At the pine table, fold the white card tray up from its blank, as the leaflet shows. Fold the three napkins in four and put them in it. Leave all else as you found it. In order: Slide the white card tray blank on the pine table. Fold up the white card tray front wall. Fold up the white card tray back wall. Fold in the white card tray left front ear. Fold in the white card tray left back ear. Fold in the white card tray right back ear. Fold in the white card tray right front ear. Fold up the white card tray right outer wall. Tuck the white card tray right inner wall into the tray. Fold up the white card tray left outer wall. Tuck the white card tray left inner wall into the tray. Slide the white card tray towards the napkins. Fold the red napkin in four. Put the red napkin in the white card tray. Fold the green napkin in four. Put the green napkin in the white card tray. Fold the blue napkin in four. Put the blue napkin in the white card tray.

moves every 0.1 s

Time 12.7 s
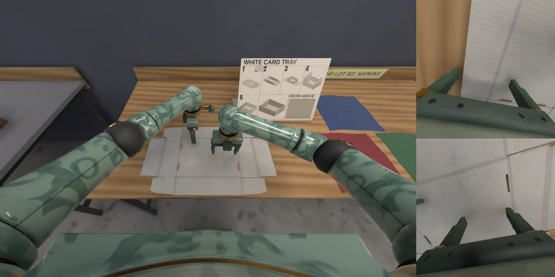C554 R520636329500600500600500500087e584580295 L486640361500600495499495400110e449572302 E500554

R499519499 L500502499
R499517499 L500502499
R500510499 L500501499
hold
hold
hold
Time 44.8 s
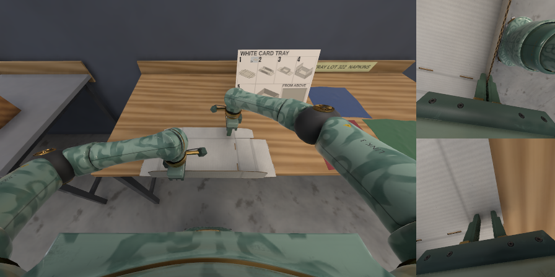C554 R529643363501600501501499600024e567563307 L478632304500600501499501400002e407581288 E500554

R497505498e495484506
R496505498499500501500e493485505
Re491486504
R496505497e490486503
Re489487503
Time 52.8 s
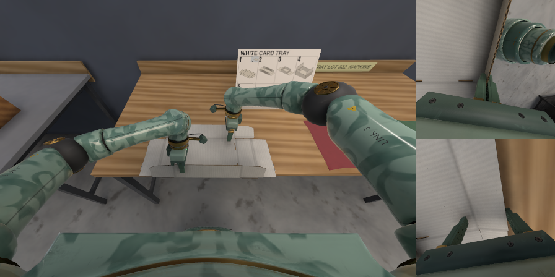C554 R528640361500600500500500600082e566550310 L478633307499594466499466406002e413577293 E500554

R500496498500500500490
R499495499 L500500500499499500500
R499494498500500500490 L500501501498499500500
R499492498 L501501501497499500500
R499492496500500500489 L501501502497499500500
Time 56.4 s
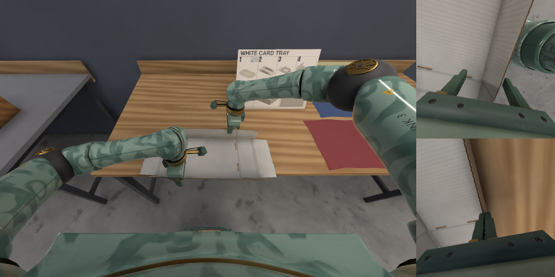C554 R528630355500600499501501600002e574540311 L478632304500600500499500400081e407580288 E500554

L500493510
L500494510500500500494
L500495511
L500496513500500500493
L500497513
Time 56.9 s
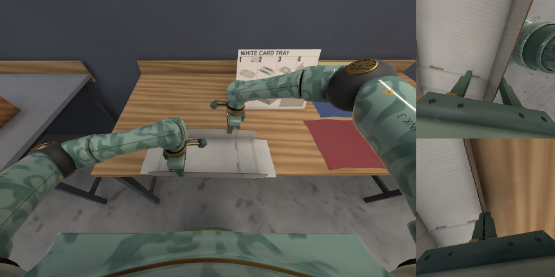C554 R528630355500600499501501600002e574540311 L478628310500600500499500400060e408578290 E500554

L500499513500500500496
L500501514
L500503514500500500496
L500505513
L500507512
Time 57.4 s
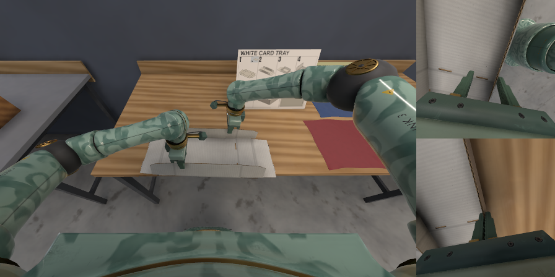C554 R528630355500600500501500600002e574540311 L478629318500600499499499400052e410578292 E500554

L500509511
L500510509
L500507506
L500504502501500500497
L499502500
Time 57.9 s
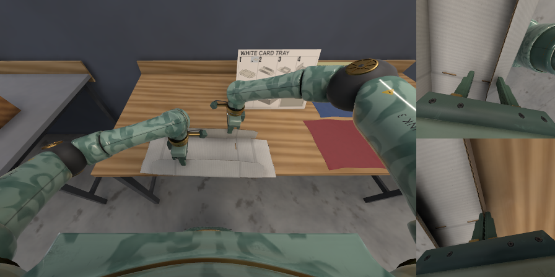C554 R528630355500600500501500600002e574540311 L478632322500600499499499400050e412579292 E500554

hold
hold
hold
L499505503
L499508505
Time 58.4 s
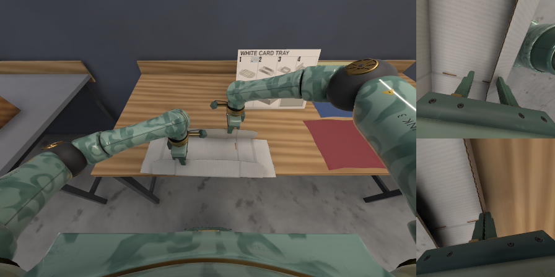C554 R528630355500600500501500600002e574540311 L478633322500600499499499400050e412579292 E500554

L499510505
L499512506e504509495
hold
hold
hold
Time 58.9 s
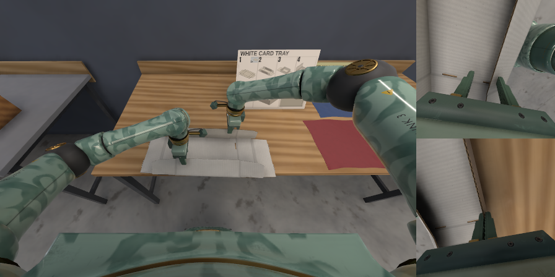C554 R528631355500600501501499600002e574540311 L478634324501600497498497400051e413580292 E500554

hold
L499510504
hold
hold
hold
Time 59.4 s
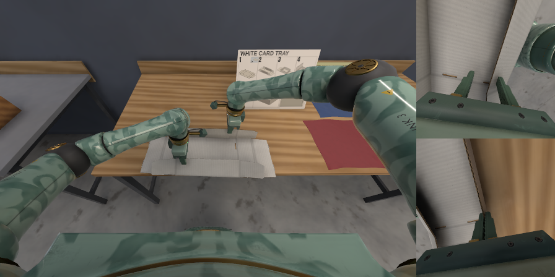C554 R528631355500600501501499600002e574540311 L478634324500600497498497400051e413581292 E500554

hold
hold
hold
hold
hold
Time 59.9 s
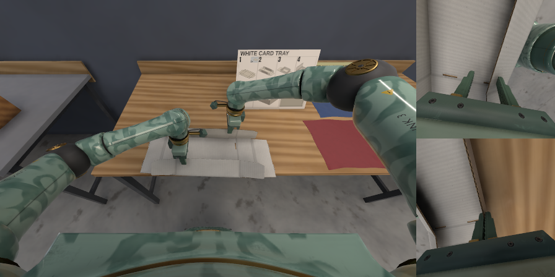C554 R528631355500600501501499600002e574540311 L478634324500600498498498400050e413581292 E500554

hold
hold
hold
hold
hold
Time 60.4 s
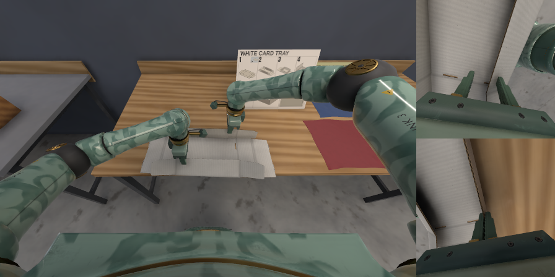C554 R528631355500600501501499600002e574540311 L478634324500600498498498400050e413581291 E500554

hold
L499502499
L499496495
L499492491
L499489487502499500503
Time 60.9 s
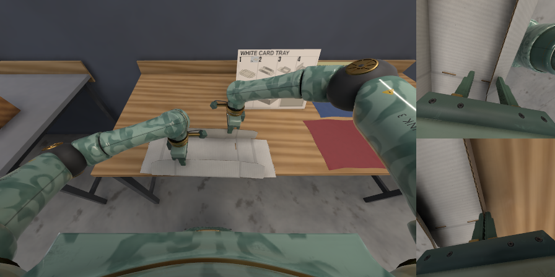C554 R528630355500600500501500600002e574540310 L478631321500600500499500400049e412580291 E500554

L499489484
L500491483500500500503
L500494482
L500497480500500501504
L500500479
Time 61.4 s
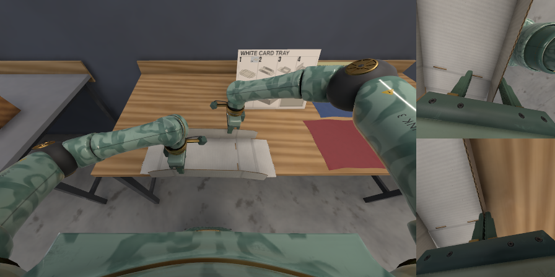C554 R528630355500600500501500600002e574540311 L478628311500600500499500400058e408578290 E500554

L500502479
L500503483
L500503488
L500502494
L500501498500500500503
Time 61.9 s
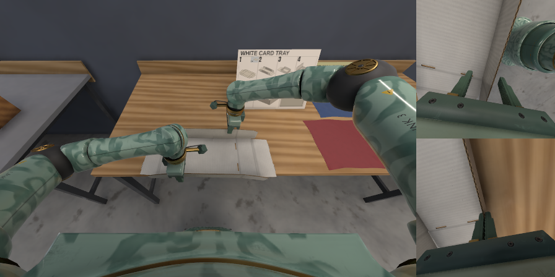C554 R528630355500600500501500600002e574540311 L478630305500600500500500400058e407579289 E500554

hold
hold
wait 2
R500500499503500499500 L499491500500500500493
R500500497507500499500 L497483499500500500486
R501500496510500499500e511493498 L494482498e493491502
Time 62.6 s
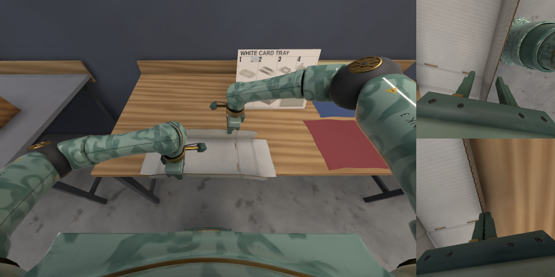C554 R528631354500600504501496600002e575538310 L477626304500600500500500400047e406576290 E500554

R501501495513500499500e513496498 L491485497500501500488
R501501494516500499500e515497497 L486491494
R501502493517500499500e514501497 L482496492500500500487
R500502492517500499500e513507497 L479498490
R500503493518500499500e511512497 L478499489500501500487
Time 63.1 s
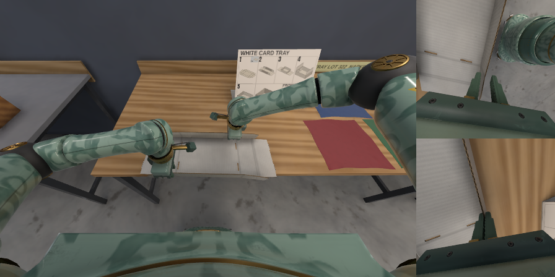C554 R528631351500595530501470595002e583538309 L470621301500600501499501400022e398573286 E500554

R500504493518500499500e508514497 L477499489
R501504494518500499500e504515498 L477499490499501500492
R501504495517500499500e503517498 L480503491
R501504495517500499500e505524496 L485508493
R501504496516500499500e506529493 L492515496
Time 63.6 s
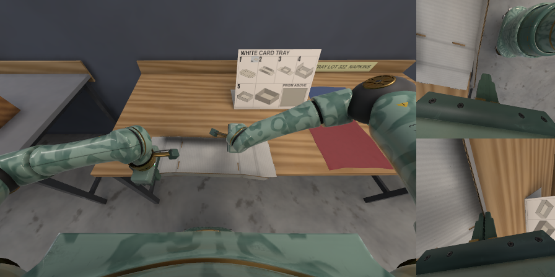C554 R528633347500580560501440580002e587547307 L458622296500600500497500400000e387572277 E500554

R501504496514500500500e504527493 L497520498
R501504497512500500500 L499522499
R501504498510500500500 L499522499
R501503498509500500500 L500520499
R501503498508500500500 L500518500
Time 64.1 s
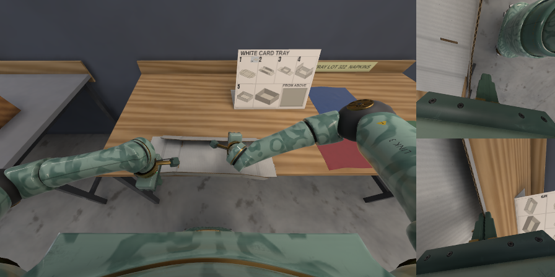C554 R528635345500564577501423564002e588558304 L457635295500600500497500400000e388578272 E500554

L500511500
R501502499503500500500
hold
hold
hold
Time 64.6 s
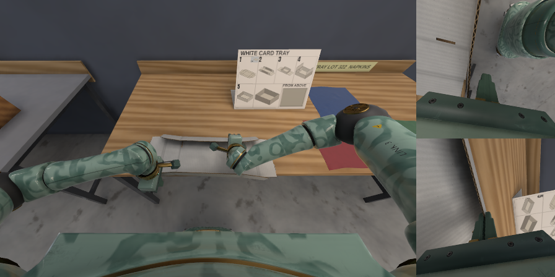C554 R528635345500561579501421561002e588560304 L456638295500600500497500400000e388579271 E500554

hold
hold
hold
hold
hold
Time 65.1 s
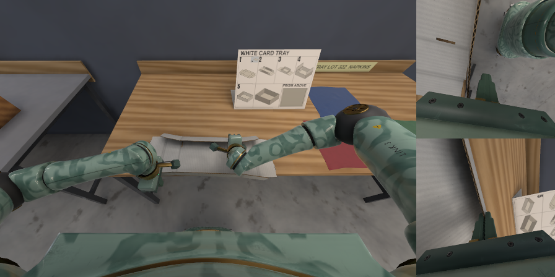C554 R528635345500561579500421561002e588560304 L456637295500600500497500400000e388579271 E500554

hold
hold
hold
hold
R500499501498500500500
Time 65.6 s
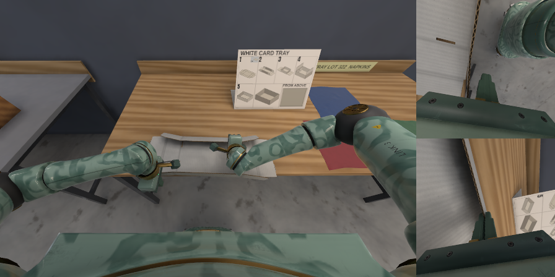C554 R528635345500561579501421561002e588560304 L456637296500600500497500400000e388579271 E500554

R500498502494500500500
R500497504490500500500
R500496505487500500500e500477506
R500495505484500500500
R500495506482500500500 L500500500
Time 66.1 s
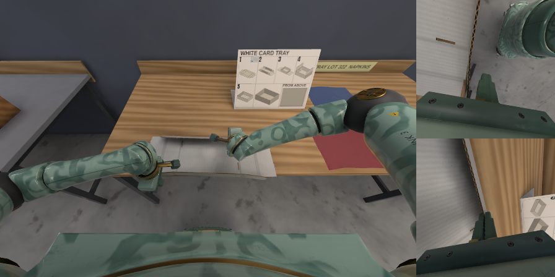C554 R528633347500577564500436577002e588550306 L456637295500600500497500400000e388579271 E500554

R500496506482500500500
R500496506483500500500
R499497506483499500500
R499497506483499500500
R500498507483500500500
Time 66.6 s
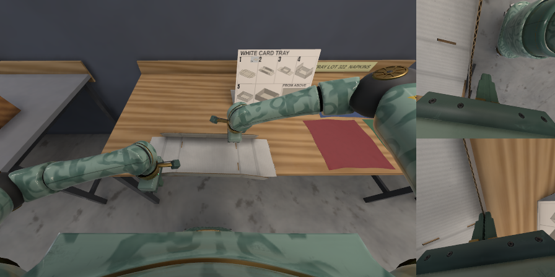C554 R528631350500593537500463593002e586541308 L456637296500600500497500400000e388579271 E500554

R500498507483500500500
R501499507484500500500
R500500506485500500500
R500500505486500499500
R500501505487500499500
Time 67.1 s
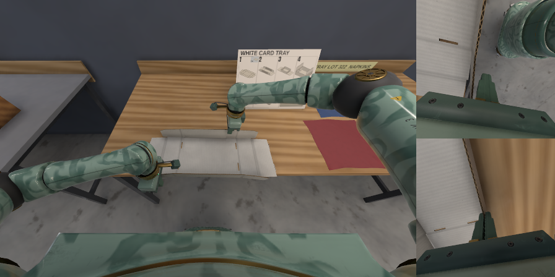C554 R528630354499600503500497600002e578544309 L456637295500600500497500400000e388579271 E500554

R501501505490500499500
R501501503494500500500
R501501501497500500500
hold
R500501500
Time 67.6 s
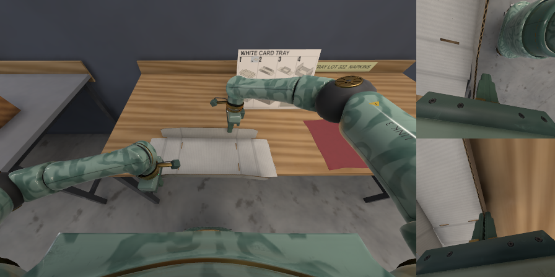C554 R528630356499600491500509600002e573548310 L456637296500600500497500400000e388579271 E500554

hold
L500500500
L499500503
L497500507
L496499511
L496500515
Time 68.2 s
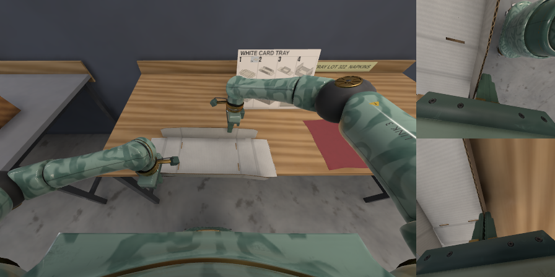C554 R528630356499600491501509600002e573548310 L455637299500600500497500400000e388578271 E500554

L498500517
L500500519
L503499521
L506499521
L511499520
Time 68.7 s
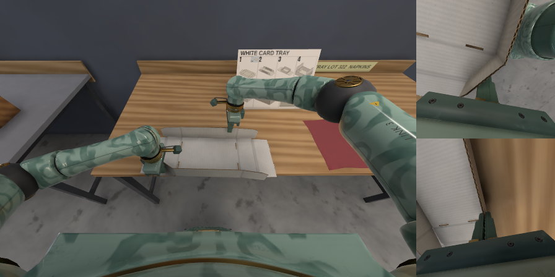C554 R528630356499600491501509600002e573548310 L457637310500600499497499400000e392578276 E500554

L514500518
L516500515
L518500512501500500500
L520500508
L520499505
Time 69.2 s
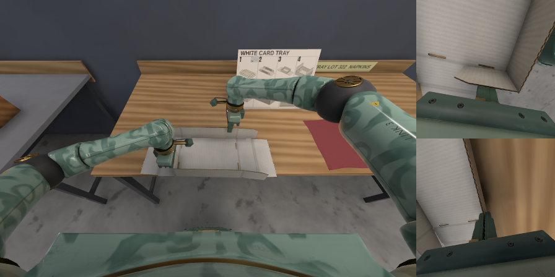C554 R528630356499600491501509600002e573548310 L467638317500600500497500400000e401580283 E500554

L520499501
L519500498
L516500497
L513499496
L511499495
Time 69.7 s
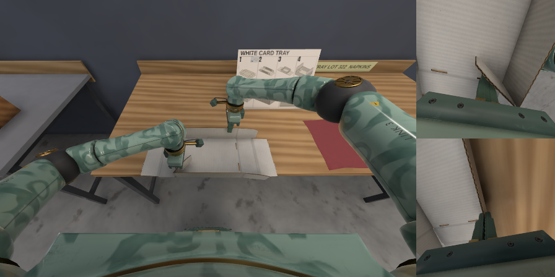C554 R528630356500600491500509600002e573548310 L475637316500600500497500400000e408582287 E500554

L509500495
hold
hold
hold
L496499502
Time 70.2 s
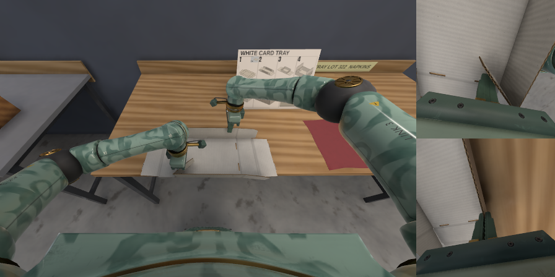C554 R528630356500600491500509600002e573548310 L477637315500600500497500400000e409582288 E500554

L492498505
L486497506
L482495504
L478492501e483495492
L476489499e480493491
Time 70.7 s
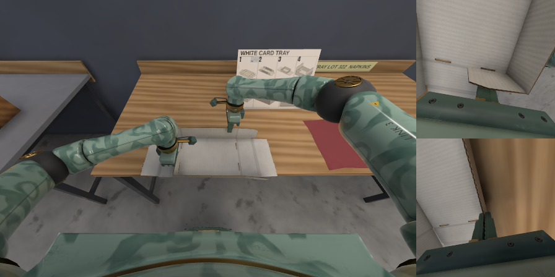C554 R528630356500600491500509600002e573548310 L469635317500600500497500400000e403580285 E500554

L474486497e478489491
L475483498
L484484510
L492486525
L496487532
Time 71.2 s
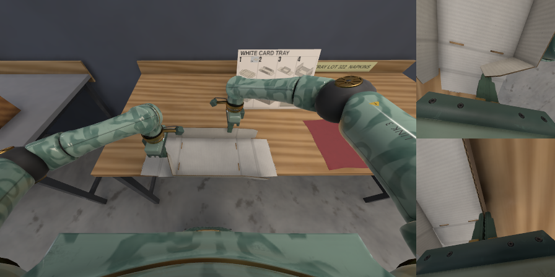C554 R528630356499600491500509600002e573548310 L458626324500600500497500400000e396574284 E500554

L496487532
L496487531
L497487531
L498490532
L500493533
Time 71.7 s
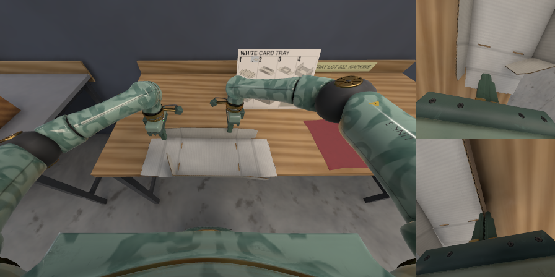C554 R528630356500600491500509600002e573548310 L456620341500600500497500400000e402569292 E500554

L502496533
L503499534
L504501534
L504501533
L504505529
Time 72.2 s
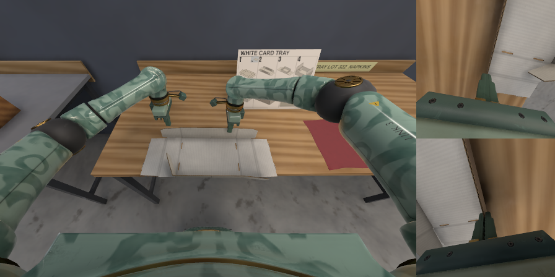C554 R528630356500600491500509600002e573548310 L458620360500600499497499400000e415567300 E500554

L503511524
L502521513
L500529504
L500534500
L500532499
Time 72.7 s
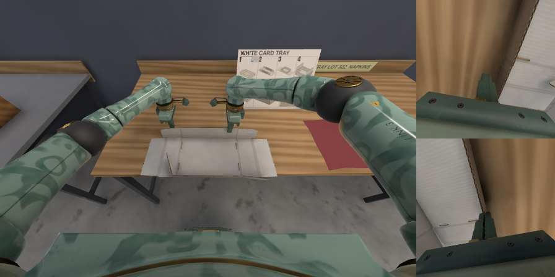C554 R528630356500600491500509600002e573548310 L459634365500600500497500400000e425571301 E500554

L500519498
L500506499
hold
hold
L497499496
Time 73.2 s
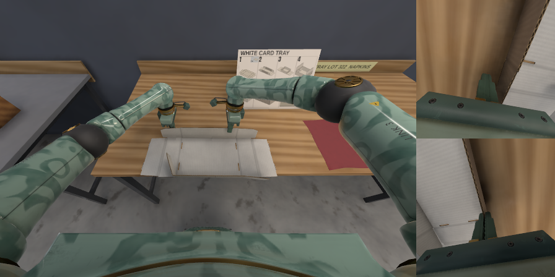C554 R528630356500600491500509600002e573548310 L459637365500600500497500400000e426573301 E500554

L495499491
L494500487
L495500485
L497500482
L499499480
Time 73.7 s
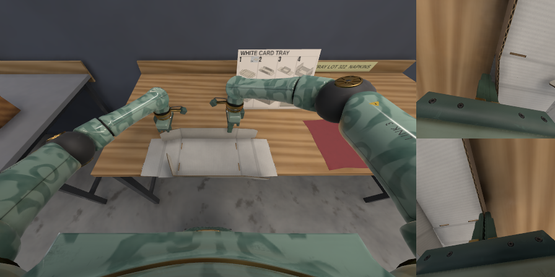C554 R528630356500600491499509600002e573548310 L456637357500600501497501400000e417575296 E500554

L502500479
L506500479
L510500479
L513500481
L516500484
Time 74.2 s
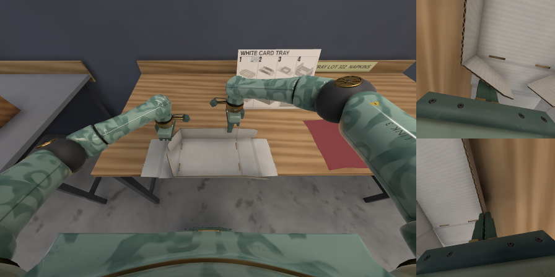C554 R528630356500600491499509600002e573548310 L460637347500600501497501400000e411577292 E500554

L518500487
L520500491
L520500494
L519499497
L518499500
